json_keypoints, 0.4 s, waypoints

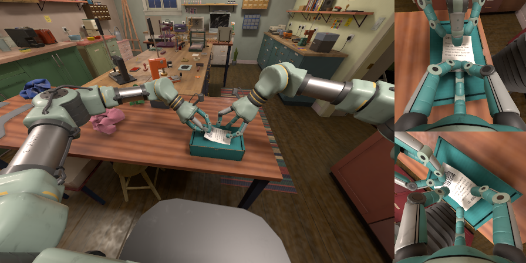R 521 -44 115, 0 50 -87, 0 -87 -50, 48, tips 0 -32 147, 27 16 147, -28 16 146. L 520 29 98, -12 -76 -64, -88 -21 42, 0, tips 0 8 146, 7 -1 145, -6 -5 146. Base. Camera 109 12 469, 72 11 -68, 14 -99 0
{"right": {"points": [521.7, -103.4, 218.9, 521.3, -14.5, 131.5, 521.5, -73.2, 98.0], "thumb": [0.0, -31.9, 146.6], "index": [27.1, 15.7, 146.8], "middle": [-27.9, 15.8, 146.4]}, "left": {"points": [534.8, 120.6, 174.2, 511.3, 27.3, 101.8, 529.0, 31.5, 93.4], "thumb": [0.0, 7.5, 145.8], "index": [7.0, -1.4, 145.0], "middle": [-5.6, -4.6, 146.2]}, "base": [0.0, 0.0, 0.000]}

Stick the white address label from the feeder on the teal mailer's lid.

{"right": {"points": [521.4, -96.8, 191.8, 522.1, -7.8, 104.5, 521.6, -66.6, 70.9], "thumb": [0.0, -31.5, 147.1], "index": [27.8, 16.4, 147.0], "middle": [-27.4, 16.2, 147.2]}, "left": {"points": [535.8, 120.5, 173.1, 511.6, 27.3, 100.9, 529.2, 31.4, 92.4], "thumb": [0.0, 0.3, 141.7], "index": [-3.6, 1.8, 139.3], "middle": [4.6, 3.5, 139.0]}, "base": [0.1, 0.0, 0.000]}
